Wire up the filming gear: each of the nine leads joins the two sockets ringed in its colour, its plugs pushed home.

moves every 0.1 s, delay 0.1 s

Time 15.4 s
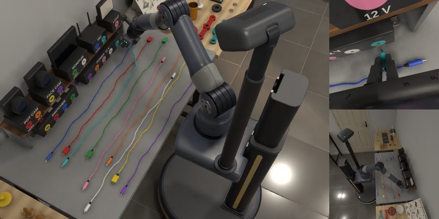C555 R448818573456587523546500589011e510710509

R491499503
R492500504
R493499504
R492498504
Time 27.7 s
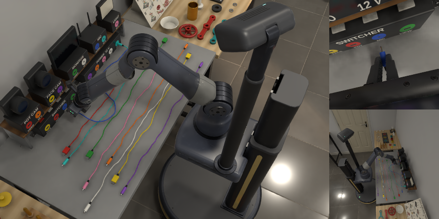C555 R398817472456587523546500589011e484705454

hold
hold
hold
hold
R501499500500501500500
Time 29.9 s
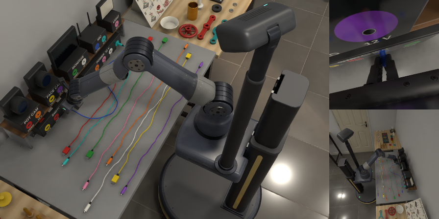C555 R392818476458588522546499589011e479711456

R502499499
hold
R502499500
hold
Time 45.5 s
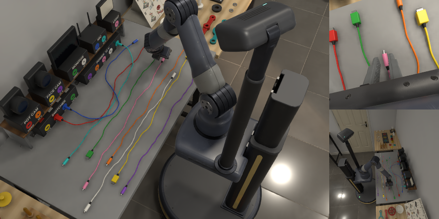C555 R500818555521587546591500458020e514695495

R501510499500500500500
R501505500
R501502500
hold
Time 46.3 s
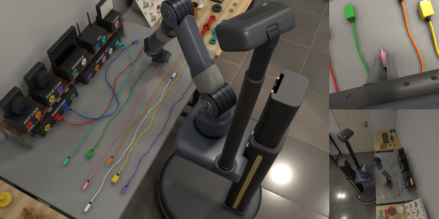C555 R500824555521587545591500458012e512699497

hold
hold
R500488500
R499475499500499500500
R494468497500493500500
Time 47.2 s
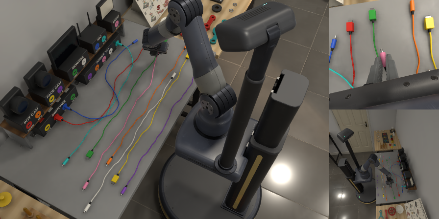C555 R493808553512587549597500477011e518689488

R475490492500481501500
R474493492500481500500
R473494492500481500500
R472495492500481501500
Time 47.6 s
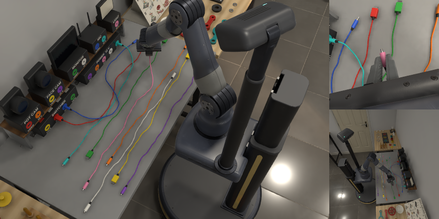C555 R482804550497587550600500506011e519687483

R473497492500481501500
R473500492500481500500
R473502492500481500500
R473503492500481500500
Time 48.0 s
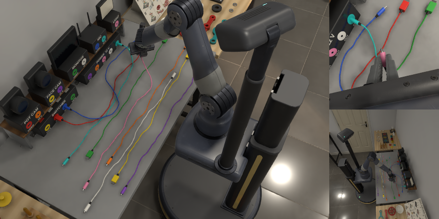C555 R469803546483587547594500535011e518687482

R474505493500481501500
R475509493500481501500
R475511493500481500500
R476512493500481500500
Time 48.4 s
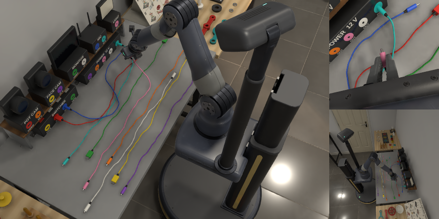C555 R459806543471587541582500557011e515689483

R477514495500481500500
R477515497501481500500
R475514500501481500500
R471513504500483500500
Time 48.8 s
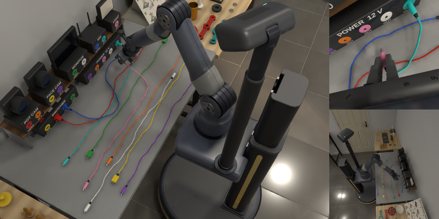C555 R448812541461587532563500578011e509694488

R469512508500487501500
R473509510500492501500
R481505509
R491502505
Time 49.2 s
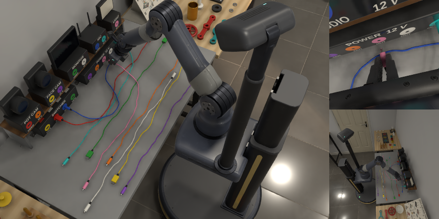C555 R435817545456587523547500589011e502703494

R498500501500500500500
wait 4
R501499499
hold
hold
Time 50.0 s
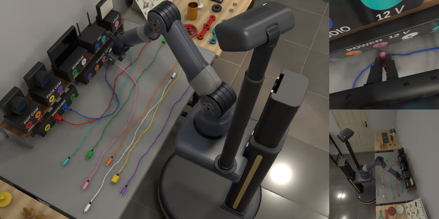C555 R433818546456587523546500589011e501705494

hold
R499499501
R497499502
R495499503
R493499503
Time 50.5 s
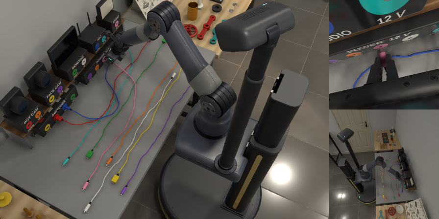C555 R432818546456587523546500589011e500705494

R492498504
R491497505
R489497506
R487497506
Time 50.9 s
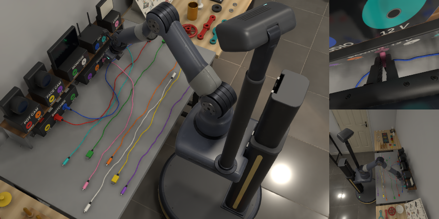C555 R430818547457588522546500589011e499707495

R489497506
hold
R496498502
R501499500
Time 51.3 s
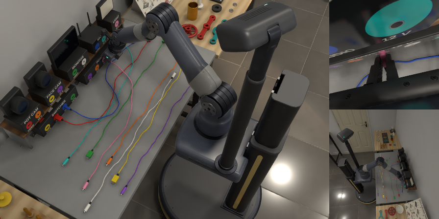C555 R429818548458588522546500589011e499707495

R502499499
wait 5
R502499498
hold
hold
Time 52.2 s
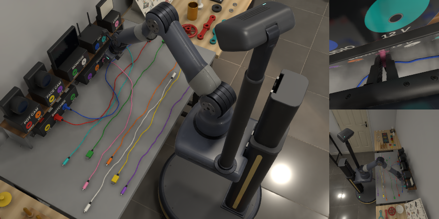C555 R429818548455586523546500589011e499707495

R501499500500500500500
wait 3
R501499499500500500510
hold
hold
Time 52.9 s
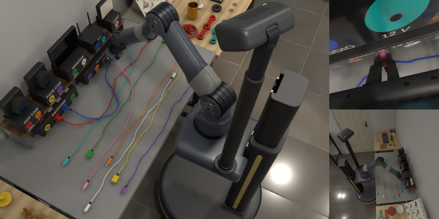C555 R429818548456587523546500589013e499707495

R501499500
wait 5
R500499500
hold
hold
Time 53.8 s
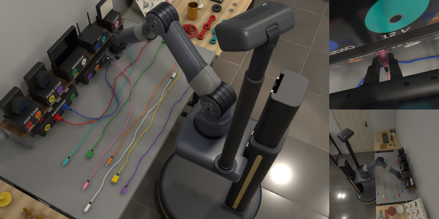C555 R429818548456587523546500589021e499707495

R506490497500500500507
R511481492500499500500
R513473479500496500500
R511473467500493500500
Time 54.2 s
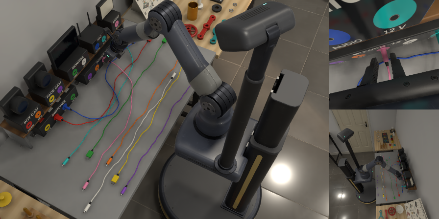C555 R431814546455587523546500589028e501703493

R506478459500488500500
R501487455500483500500
R498492454500481500500
R496495454499481500500
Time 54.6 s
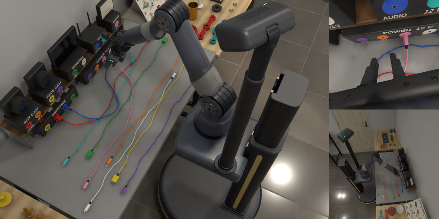C555 R434805529452586515529500596028e507694484

R496496453499481500500
R496497454500481500500
R497498453500481500500
R496498454500482500500
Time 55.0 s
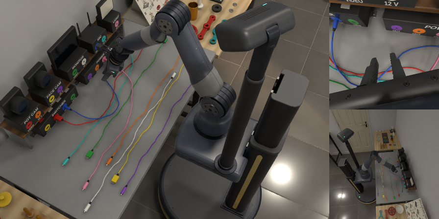C555 R431803506450587499497500600028e508690477

R496498454499481500500
R496499455499481500500
R497499455500481500500
R496499454500481500500
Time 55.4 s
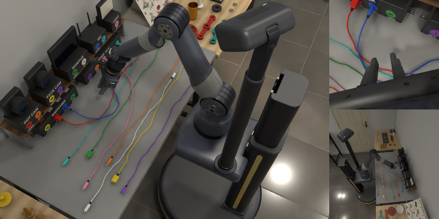C555 R429803489452587486473500596028e507689471

R496500454499482500500
R496501454499482500500
R496502454500481500500
R496502454500481500500
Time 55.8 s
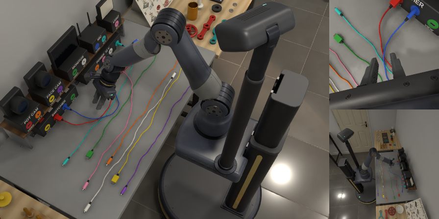C555 R427803466459587472444500583028e505689465

R497504455499481500500
R497505454499481500500
R496506454500481501500
R496507455500482501500
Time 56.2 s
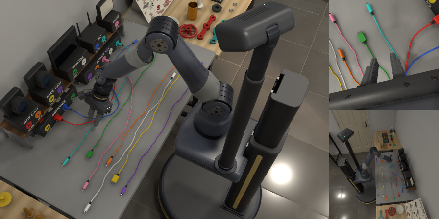C555 R425806445469587461422500563028e499691459

R497508454499484500500
R496510454499486500500
R497514463500491500500
R499515475500496500500
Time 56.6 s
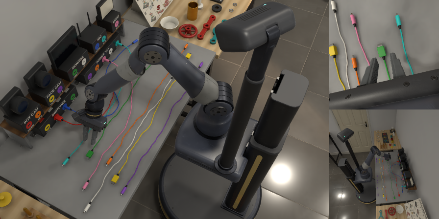C555 R423809427478587455411500545028e493696451

R500509488
R501502497
hold
R501499501
hold
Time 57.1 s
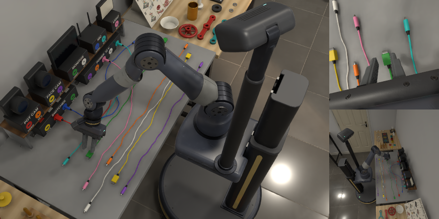C555 R423814421479587455409500542028e490699448

hold
hold
R501499502
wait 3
R501509500
R501519500
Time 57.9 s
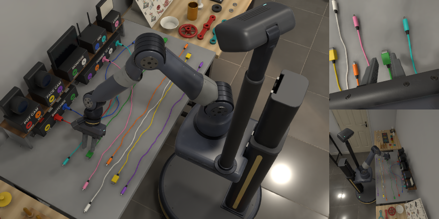C555 R423814421479587455409500542028e490699448

R501521499
R501516500
R501511501
R501507501
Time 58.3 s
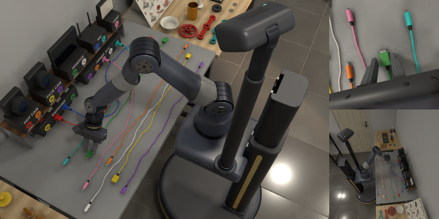C555 R422822421479587455409500542028e485703448

R501503500
hold
R501500500500500500472
hold
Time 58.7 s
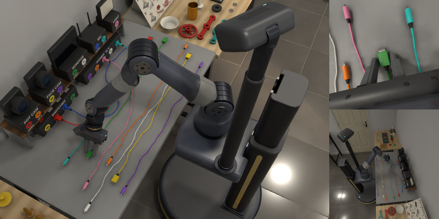C555 R422824421479587455409500542028e484704448

hold
hold
hold
hold
R502488500
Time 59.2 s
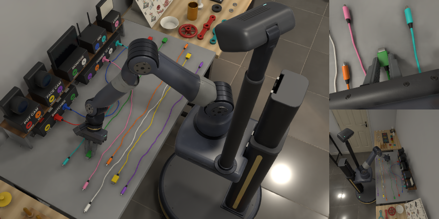C555 R422824421479587455409500542020e484704448

R502475501
R502462503500505500500
R503456505500511500500
R504457506500516501500
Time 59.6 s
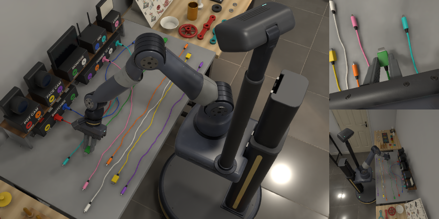C555 R423812421477587456412500547020e490699448

R504462508500518500500
R504466510500518500500
R504468514500518500500
R504474522500519500500
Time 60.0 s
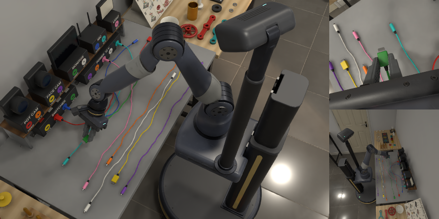C555 R424796425466587464427500569020e504688448

R502482529500519500500
R501492533500519500500
R500500536500519500500
R498506535500519500500
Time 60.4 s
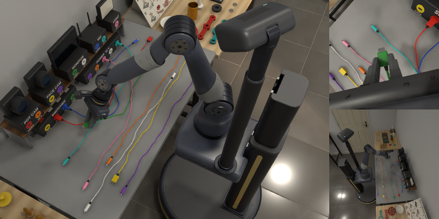C555 R425790438457587475450500587020e513683450

R497510535500519500500
R497512534500518500500
R497513534500519500500
R496514533501519500500
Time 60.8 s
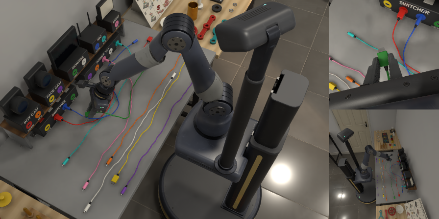C555 R423794453452587488477501597020e512683453

R495515531501518500500
R494517530500519500500
R493519529500519500500
R491520528500519500500
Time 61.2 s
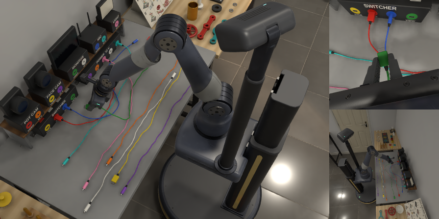C555 R421802467450587502505500600020e506687456

R490521526500519500500
R487521525500519501500
R484519524500518501500
R478518524500515500500
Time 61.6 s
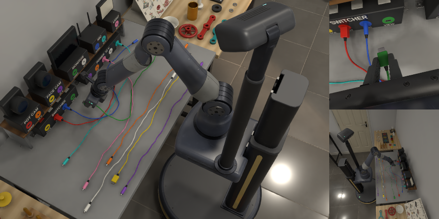C555 R415811478453587516533500594020e496693459

R473517523500512500500
R475512518
R482506512500502500500
R491501506
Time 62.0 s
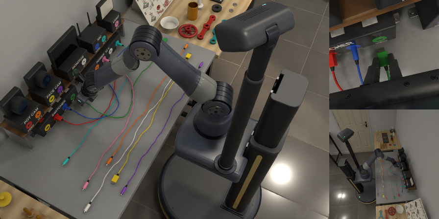C555 R404818487456587523546500589020e486703462

hold
hold
hold
R501499500
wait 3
R500499501
R498498502
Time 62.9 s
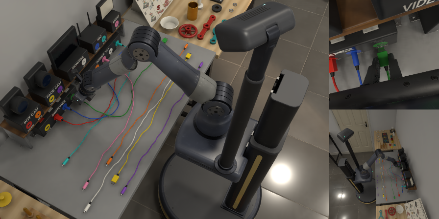C555 R403818488456587523546500589020e485705462

R495498503
R493499504
R493499505
R492498505
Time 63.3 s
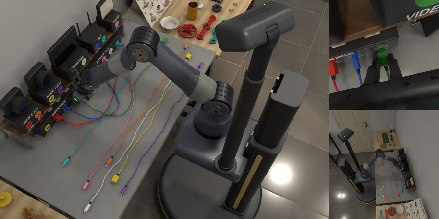C555 R401818489456587523546500589020e484706463

R490498505
R488497506501500502500
R491497505
hold
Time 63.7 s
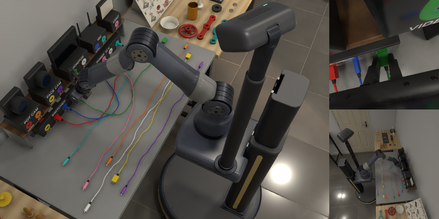C555 R399818490458588522546500589020e483708464

R496498502
R501499500
R502499499
hold
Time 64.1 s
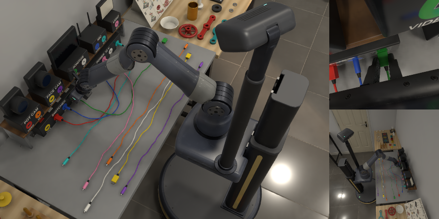C555 R399818490456587523546500589020e483707463

hold
R501499500500500500510
R501499500500500500508
hold
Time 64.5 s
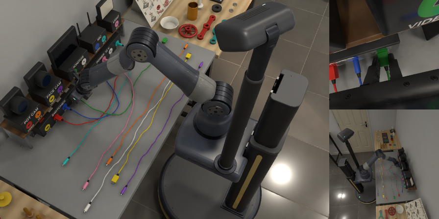C555 R399818490456587523546500589024e483707463

hold
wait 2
R506490498
R512481496
R524474498500503500500
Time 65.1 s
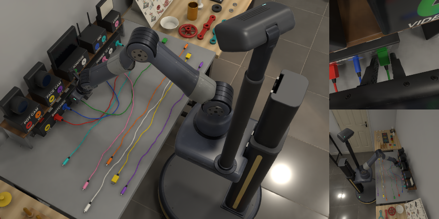C555 R400816489456587523546500589028e484706463

R534473502500507500492
R540478507500513500500
R541486512500517500500
R541492515500518500500
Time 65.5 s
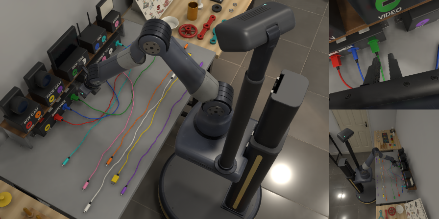C555 R413806490458587528556500583020e495695461

R541495516500518500500
R541496516500518499500
R541497516500518499500
R541498516500518500500
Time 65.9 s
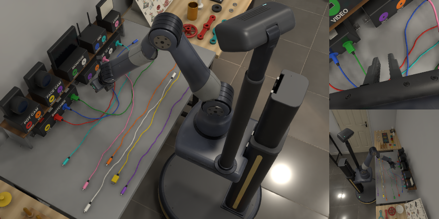C555 R431803496467587538576500565020e503689461

R541498516500518500500
R541498516500519500500
R541499516500519499500
R541499517500518499500
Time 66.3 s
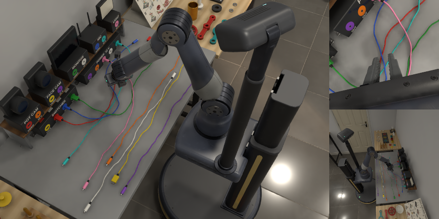C555 R449803503479586545591500542020e510685462

R541500517500518500500
R541500516500518500500
R541501516500518499500
R541502516500518500500
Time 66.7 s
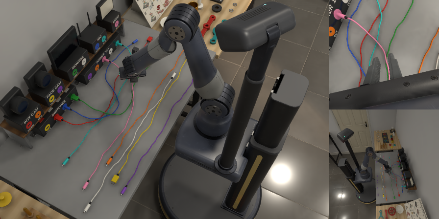C555 R466803510492587549599500516020e516683463

R540503516500518500500
R541504516500519499500
R540505515500519499500
R540506516500518500500
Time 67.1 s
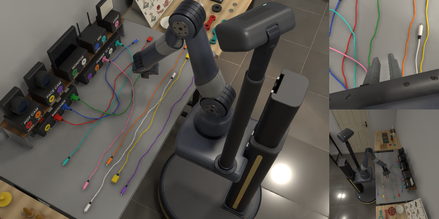C555 R484804517506587549599500488020e519682467

R540507516500517500500
R542509516500517500500
R542511516501515499500
R534515513500509499500
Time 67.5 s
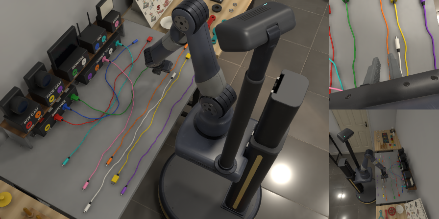C555 R502807524519587546592500462020e522682473

R522515509500503500500
R511510504
hold
hold
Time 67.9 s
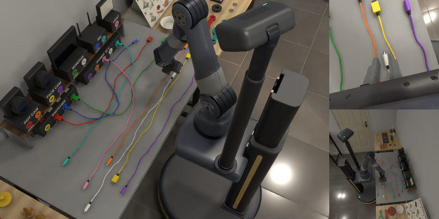C555 R513813529523587544589500454020e522685480

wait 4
R500500500
hold
hold
R499510500500501500500
